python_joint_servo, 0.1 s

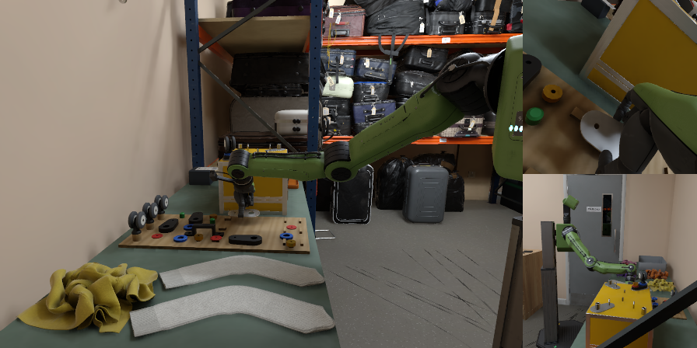R joints 30 46 52 -91 85, 430 -656 34, -4 0 -100, -38 -92 2, 30, tips 16 16 108, 16 77 108, 6 44 64, -10 42 56. Torso joints 710. Base. Camera 702 343 391, -31 -93 -20, -95 32 0
arm.servo_j([0.532, 0.795, 0.909, -1.582, 1.485])
arm.gripper.move(0.030)
arm.move_thumb(0.016, 0.016, 0.108)
arm.move_index(0.016, 0.077, 0.108)
arm.move_middle(0.006, 0.044, 0.064)
arm.move_ring(-0.010, 0.042, 0.056)
torso.move(0.710)
base.move(0.000, 0.000, 0.000)

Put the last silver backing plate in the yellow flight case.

arm.servo_j([0.554, 0.810, 0.933, -1.646, 1.445])
arm.gripper.move(0.014)
arm.move_thumb(0.016, 0.021, 0.107)
arm.move_index(0.016, 0.073, 0.107)
arm.move_middle(0.006, 0.045, 0.064)
